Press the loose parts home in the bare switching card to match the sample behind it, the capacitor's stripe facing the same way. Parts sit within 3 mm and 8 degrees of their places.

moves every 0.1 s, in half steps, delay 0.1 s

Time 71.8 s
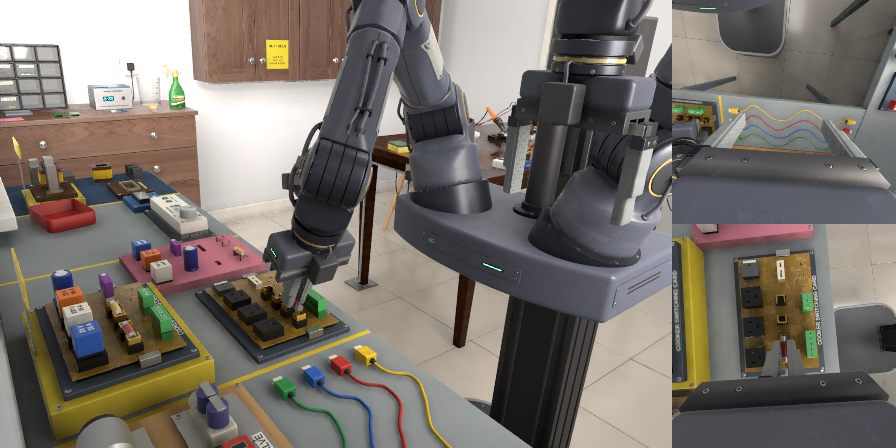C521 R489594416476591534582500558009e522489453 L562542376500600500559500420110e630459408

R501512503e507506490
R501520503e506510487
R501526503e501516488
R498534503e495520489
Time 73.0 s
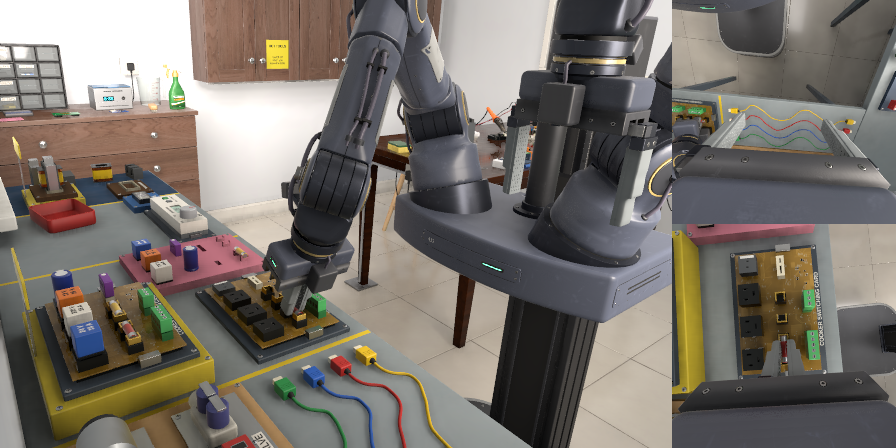C521 R489597416476591535582500558009e522491451 L562542376500600500559500420110e629459408

R500494500499500502510
hold
hold
hold
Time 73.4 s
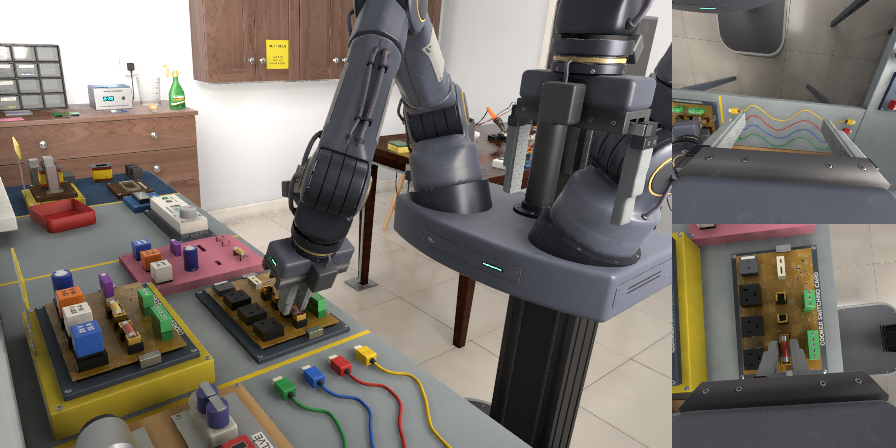C521 R489596416475591534582501558019e522491451 L562542376500600500559500420110e630459408

R502498504
R500482507
R495464514500500500505
R477466545
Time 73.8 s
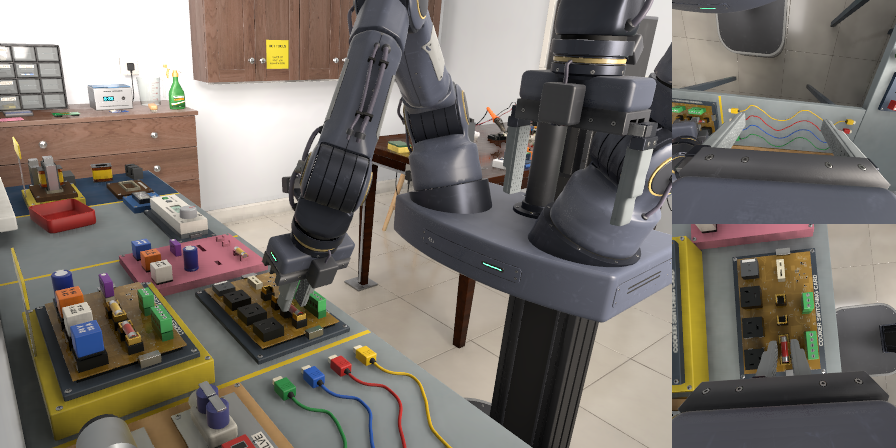C521 R489594416475591534582501558024e523490452 L562542376500600500559500420110e630459408

R460482579
R448494600
R448498600
R447498602
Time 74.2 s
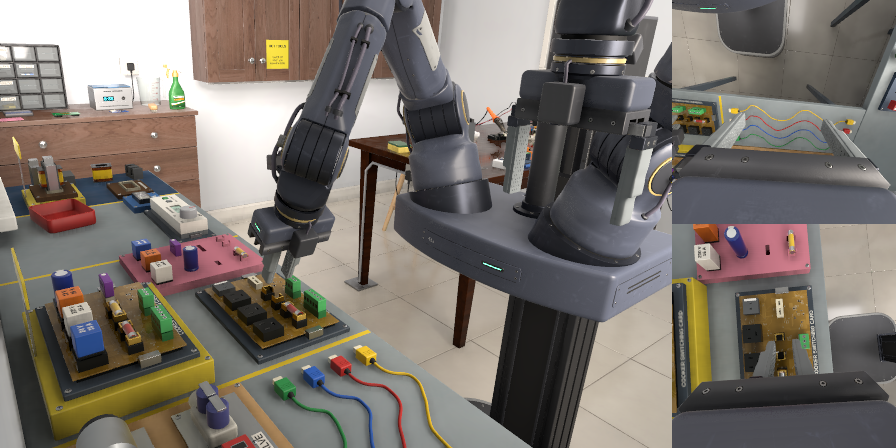C521 R482591429475591534582501558024e519482460 L562542376500600500559500420110e630459408

R447498602
R447498602
R447500605
R447502602
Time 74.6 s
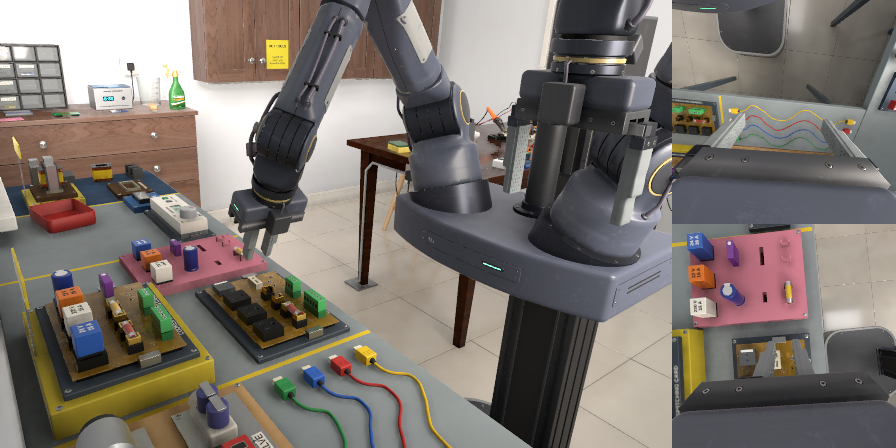C521 R471591449475591534581500558024e514477472 L562542376500600500559500420110e630459408

R453506594
R461512575
R476518549
R490512522
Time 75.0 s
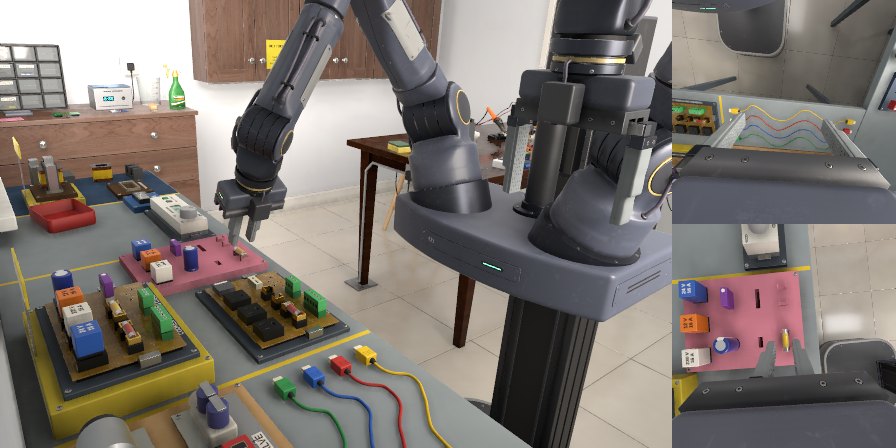C521 R462592468475591534582500558024e509475481 L562542376500600500559500420110e629459408

hold
hold
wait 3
R503500499
hold
